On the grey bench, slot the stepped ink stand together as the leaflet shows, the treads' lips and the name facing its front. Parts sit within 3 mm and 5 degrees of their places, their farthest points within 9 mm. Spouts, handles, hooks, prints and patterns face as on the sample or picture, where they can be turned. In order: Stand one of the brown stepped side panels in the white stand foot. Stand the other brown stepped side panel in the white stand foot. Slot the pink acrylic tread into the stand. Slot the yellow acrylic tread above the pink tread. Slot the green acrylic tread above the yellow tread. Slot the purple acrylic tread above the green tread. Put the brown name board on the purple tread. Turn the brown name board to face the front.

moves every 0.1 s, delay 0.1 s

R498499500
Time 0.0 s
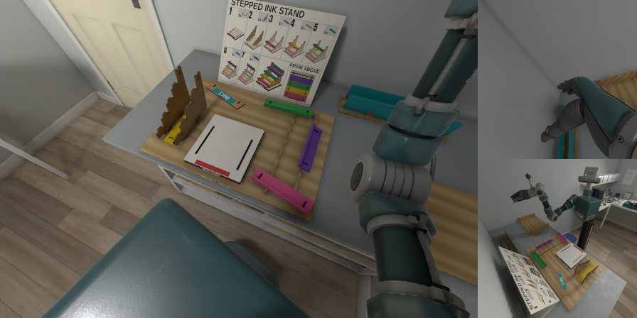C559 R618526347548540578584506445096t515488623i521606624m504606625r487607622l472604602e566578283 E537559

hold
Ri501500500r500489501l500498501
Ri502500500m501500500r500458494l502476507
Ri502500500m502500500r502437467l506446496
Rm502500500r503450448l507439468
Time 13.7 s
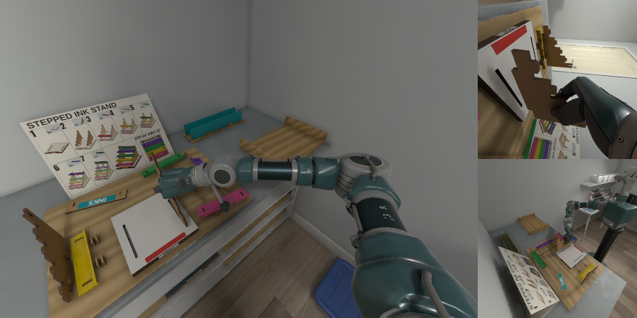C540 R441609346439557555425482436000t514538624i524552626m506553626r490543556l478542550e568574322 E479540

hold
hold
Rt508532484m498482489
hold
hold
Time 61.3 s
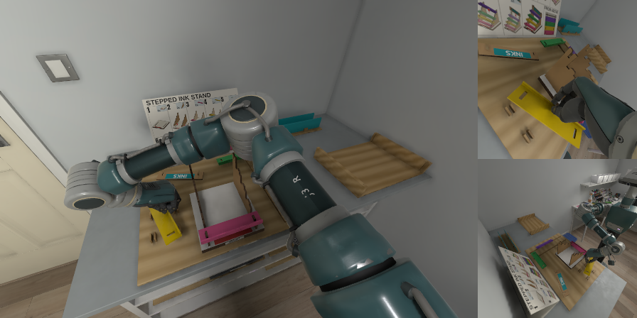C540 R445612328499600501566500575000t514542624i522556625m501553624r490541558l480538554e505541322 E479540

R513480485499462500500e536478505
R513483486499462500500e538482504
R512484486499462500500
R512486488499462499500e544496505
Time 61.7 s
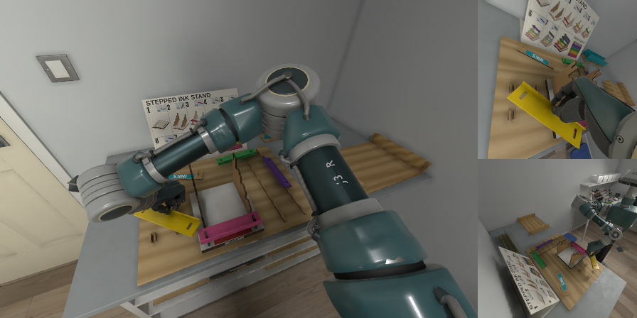C540 R451604322499600500518500598000t514542624i522556625m501553624r490541558l480538554e519531324 E479540

R512487489500462499500
R512489491500462500500
R511489492499461500500
R510491493499461500500e551504497
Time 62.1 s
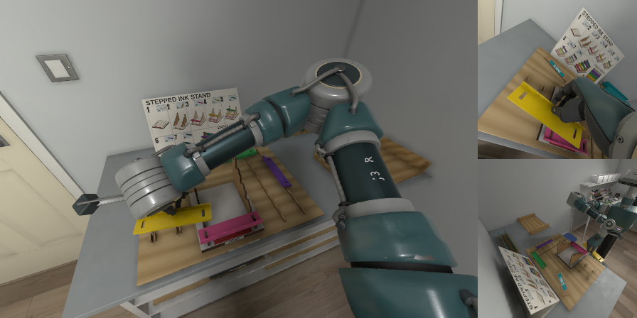C540 R455599318500600500465500594000t514542624i522556625m501553624r490541558l480538554e537529325 E479540

R510492494499461500500e550504494
R511492495500462500500
R511492496500462500500
R511493496499461500500
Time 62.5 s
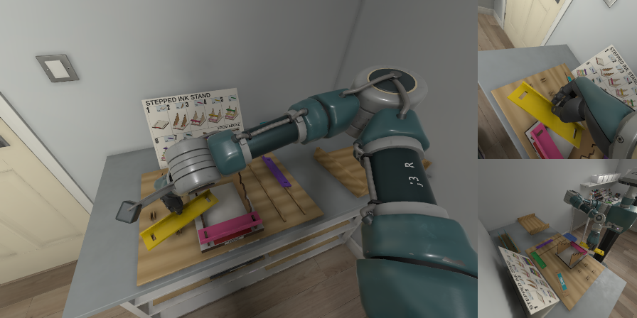C540 R460595316500600500422500562000t514542624i522556625m501553624r490541558l480538554e557531323 E479540

R510493496499461500500
R510494497500461500500
R511494497500461500500
R512495498500460500500e513515498
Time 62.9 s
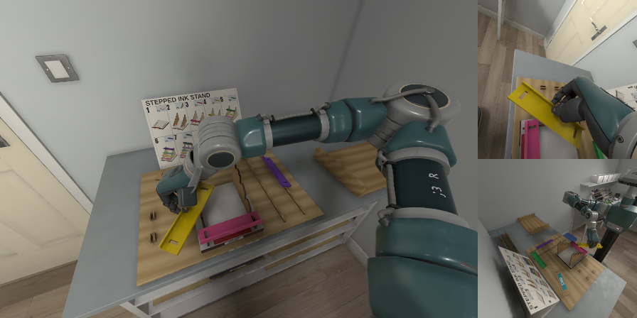C540 R464593316501600500401500513000t514542624i522556625m501553624r490541558l480538554e570536320 E479540

R512495499500460500500
R512496499500460500500
R513497498500460500500
R514498499500460500500
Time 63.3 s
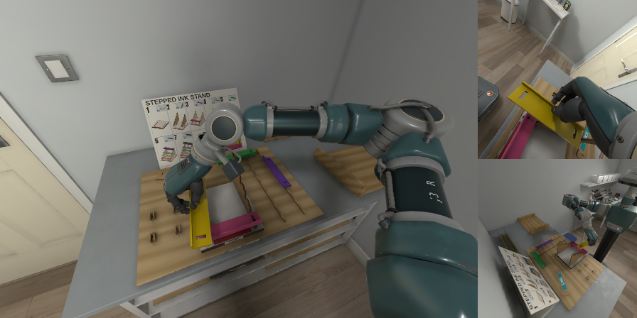C540 R470591316500600501408501460000t514542624i522556625m501553624r490541558l480538554e572542321 E479540

R514499499500461500500e488510507
R515501500500461500500e486507507
R516502501500461500500e485507507
R519505501500461500500e487509506
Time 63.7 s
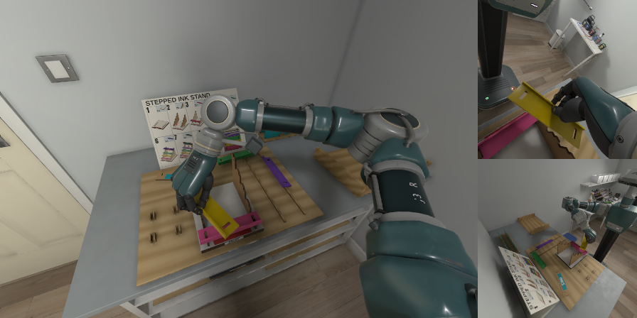C540 R476591316499600501442501418000t514542624i522556625m501553624r490541558l480538554e568547323 E479540

R521507502500461500500e488506505
R523512503500461500500e489502504
R523517505500462500500e489503504
R522523508501465500500e492506503
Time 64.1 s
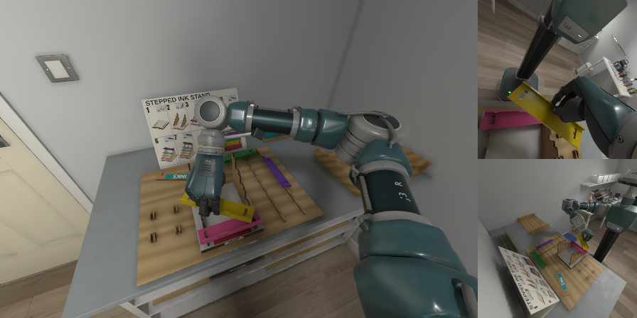C540 R485595317498600500493500400000t514542624i522556625m501553624r490541558l480538554e563550325 E479540

R519527511501469500500
R511527511500477499500
R504522510500485499500
R500513506501493500500
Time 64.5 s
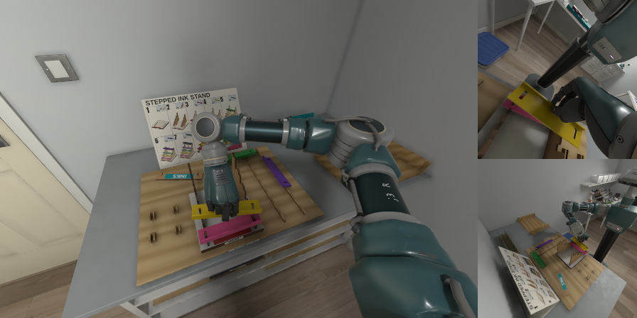C540 R491604321498600500529500404000t514542624i522556625m501553624r490541558l480538554e560553327 E479540

hold
hold
hold
hold
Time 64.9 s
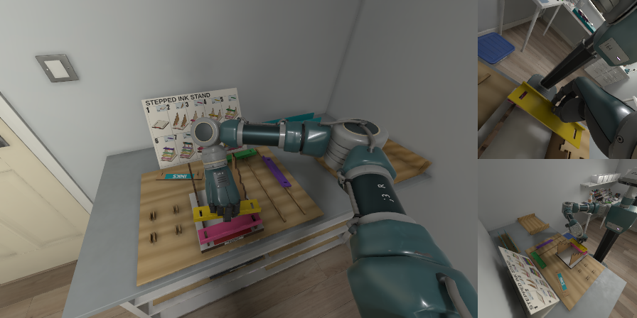C540 R491608323498600500535501406000t514542624i522556625m501553624r490541558l480538554e558555327 E479540

R499500502500497499500
R498501505500495498500
R498503508500493498500e487496503
R498504509500492498500e486494503
R498505509500493498500e489493502
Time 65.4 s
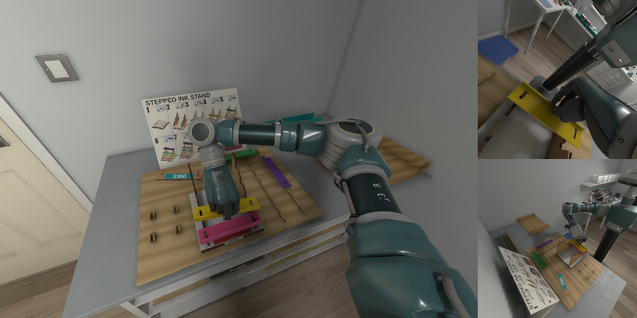C540 R491609325500600500540500408000t514542624i522556625m501553624r490541558l480538554e556555328 E479540

R498505507501496499500e493494501
R498504504
hold
R499499499500500500500
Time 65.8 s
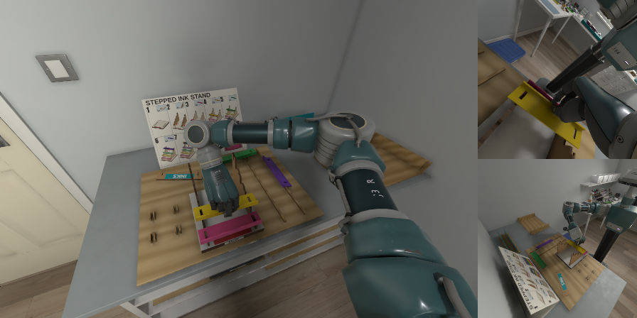C540 R491611329501600500546500411000t514542624i522556625m501553624r490541558l480538554e552552328 E479540

hold
hold
hold
R500500498
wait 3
R499501499500500501500
R499504500e499496500
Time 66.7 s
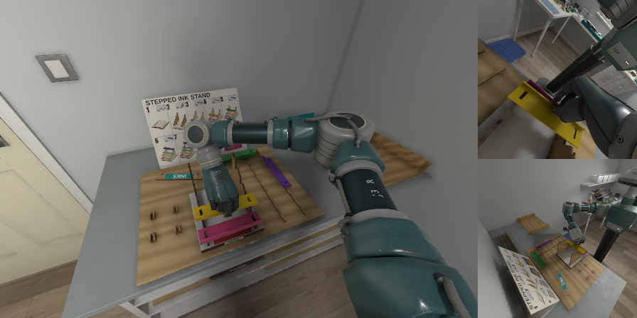C540 R491611329501600500546500411000t514542624i522556625m501553624r490541558l480538554e552552328 E479540

R499504500500500501500e498493500
R500502500500500501500e499494500
R501501499e500499500
R501501499e500500500
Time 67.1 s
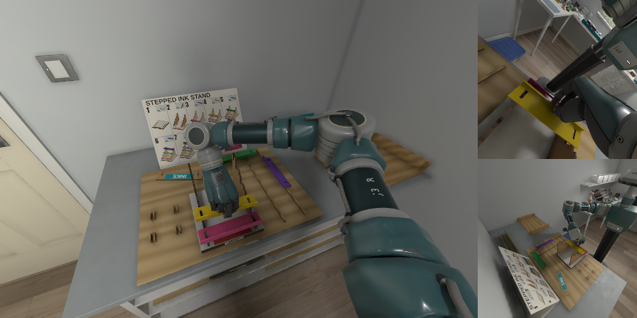C540 R490613329500600500546500411000t515542624i522556625m501553624r490541558l480538554e552551328 E479540

hold
hold
R498501499500499499500
R497501498
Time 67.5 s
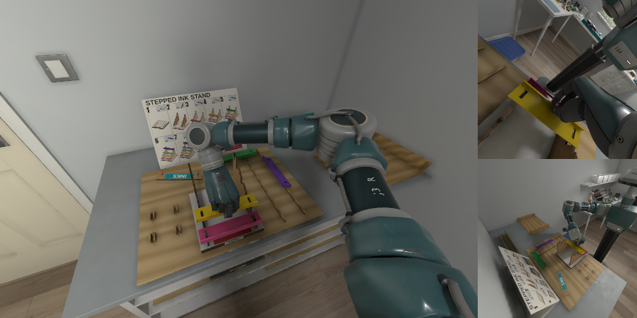C540 R491613329500600500546500411000t515542624i522556625m501553624r490541558l480538554e552550328 E479540

R497502498501500497500
R497502498502500497500
R498502498502500497500
R499501498501500498500
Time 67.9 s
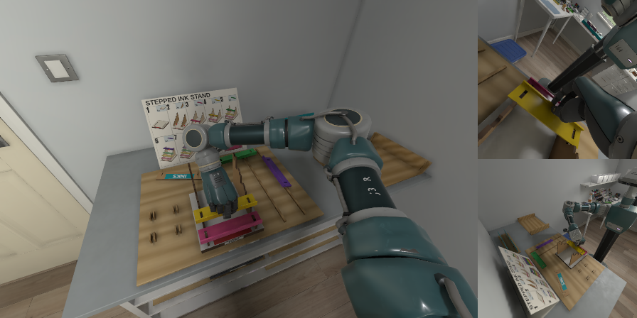C540 R490614329503600501547500412000t515542624i522556625m501553624r490541558l480538554e550550329 E479540

R500500499
R501500499
hold
R501500499
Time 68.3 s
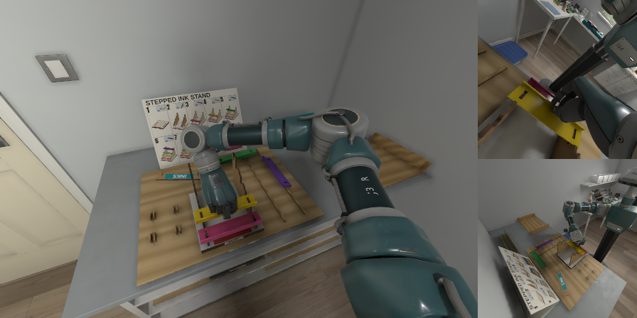C540 R490614329505600502547500412000t515542624i522556625m501553624r490541558l480538554e549550329 E479540

R501500499500500499500
hold
R500500499
R499500499
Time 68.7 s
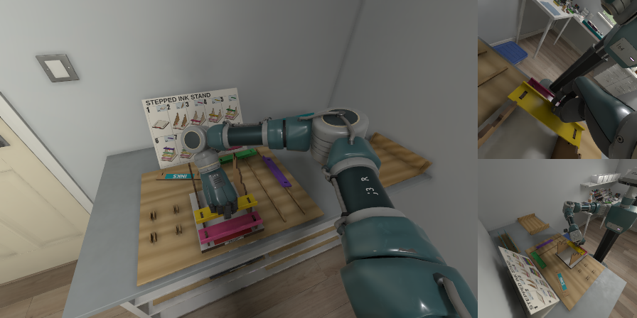C540 R490614329505600502547499412000t514542624i522556625m501553624r490541558l480538554e549550329 E479540

hold
R499500499
hold
hold
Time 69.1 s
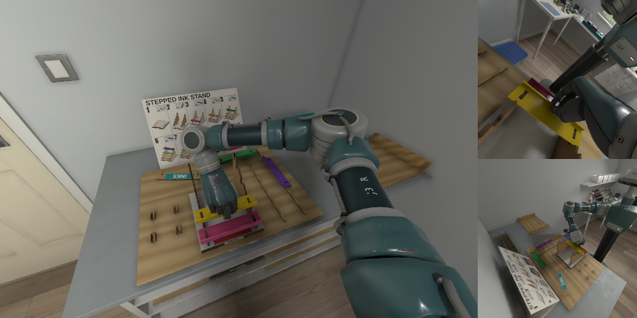C540 R490614329506600502547499412000t514542624i522556625m501553624r490541558l480538554e549551329 E479540

R498500499497500499500e494499501
R497500500495500499500e491497501
R496501500494500499500
R496502500495500499500e490499501
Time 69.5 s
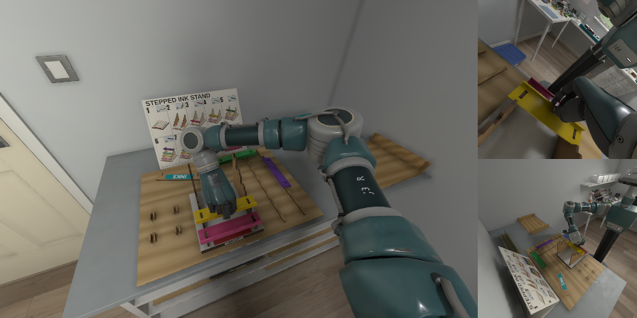C540 R490615329507600498547495412000t515542624i522556626m501553624r490541558l480538554e547550329 E479540

R497505499e491498501
R497507499e494502501
R498509499e500505500
R498509499
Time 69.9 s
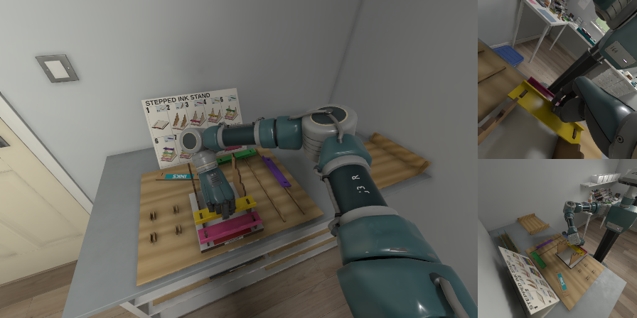C540 R489616330508600494547491412000t515543624i522557626m501554624r490541558l480538554e544549329 E479540

R499509499
Rl499500500
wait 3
R499506498t502516493i499490496m502492496
R499504499t500499500i500499500m500499500
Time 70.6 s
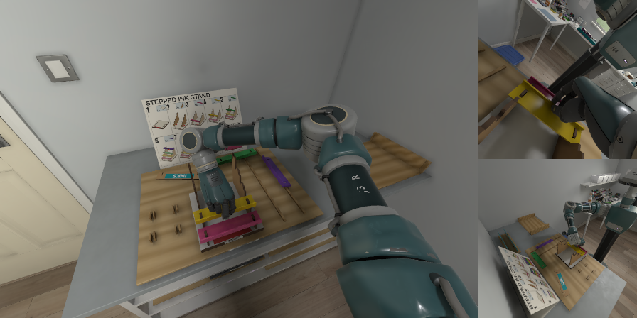C540 R489616330508600495547492412000t515544623i522557626m501554624r490541557l478538554e544549330 E479540

R499502499i500501500m500501500
R499499499t500498500i500501500m500501500
R500493499t500497500i499501499m500501499
R500486499500501500500t500496500i499502499m500502499r500500501
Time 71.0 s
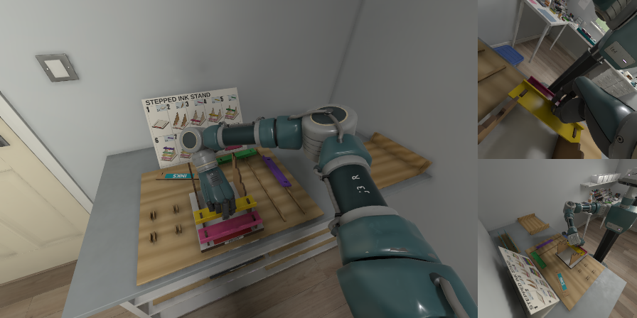C540 R489615330508600494547491412002t516542623i522560626m500557625r490541557l478538554e544549329 E479540

R501479500500504500500t500491501i501505499m501508500r500500503l501500502
R504477502500509500500t500491501i502504500m503507501r500499504
R510477509501518500500i502502500m504504501e520489496
R517479517501527500500t500496500i501499500m503500500r500500502l500500502e528490494
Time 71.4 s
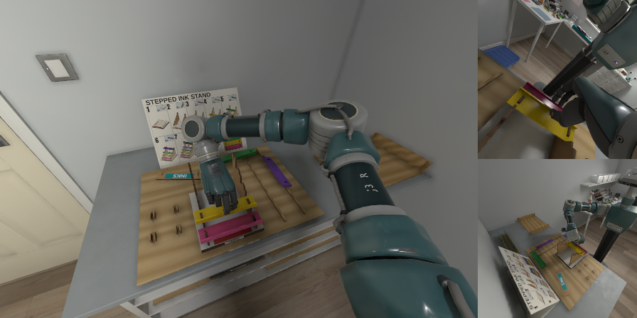C540 R490607331507600493539491408016t515533624i523564625m502564625r490540561l479538556e547547329 E479540

R523480526501533501500m503499500r500500502e534492492
R526481531501536501500r500500502
R527482536501537500500r500500502l501501501
R526486539501537500500r500500502
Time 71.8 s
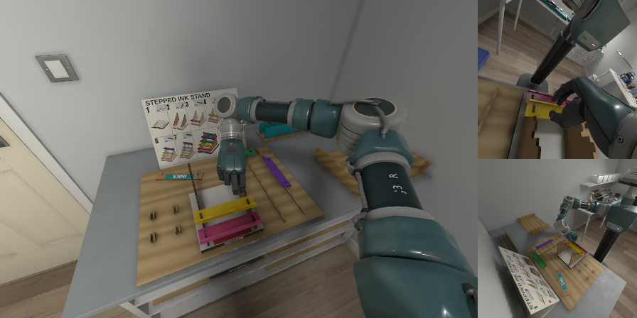C540 R500600342503600492494493400017t515531624i524563625m506563625r490540563l479538558e560544325 E479540

R524490543502537500500r500500502l500501501e520500493
R521494546502537500500r500500502l500500501e513500495
R516498549502537499500l500500501e504503499
R511503551501537499500e496506502
